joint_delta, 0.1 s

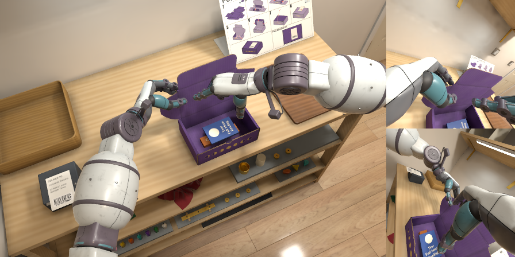R joints 73 31 -62 110 42 -57 21, 709 89 1025, 25 17 -95, 62 73 29, 85, tips 21 -14 152, 22 128 153, 9 55 93. L joints 61 49 -48 89 98 -33 31, 812 179 999, 1 -86 -50, -100 -2 1, 26, tips 22 -35 153, 30 -81 155, 6 -82 155. Torso joints 514. Base. Camera 187 352 1808, 51 -17 -84, -39 -92 -5

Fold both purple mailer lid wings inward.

R483453542541331395671499t500500501i500502500m500500500 L499494494502486509510493t500496500i500505500m500505500 B500500500
